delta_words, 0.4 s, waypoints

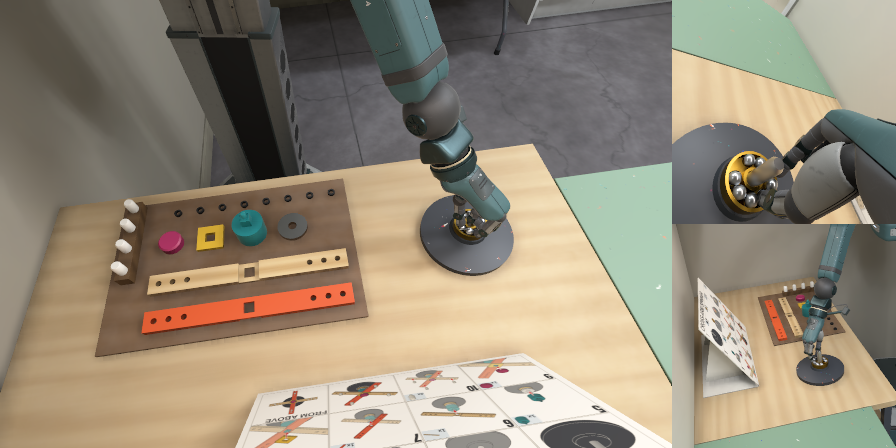R 210 545 317, 1 100 0, 76 -1 -65, 9, tips 16 29 124, 16 63 126, 7 45 64. Base. Camera 605, -4 86 52, 100 5 0

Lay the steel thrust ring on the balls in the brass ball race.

R left 8 up 18 near 3 cw 1 open 1t499500500i500501500m499499508 B500500500
